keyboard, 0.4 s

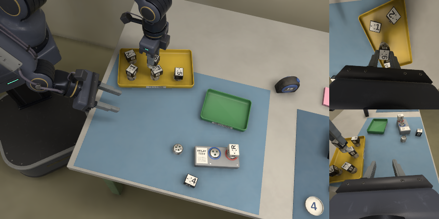R -106 768 393, 84 55 -3, -4 0 -100, 48. L 6 750 549, 0 100 0, 40 0 92, 29. Camera 865, 5 90 43, 100 -6 0

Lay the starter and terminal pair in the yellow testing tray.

L> d8 f30 w50 e7 x29
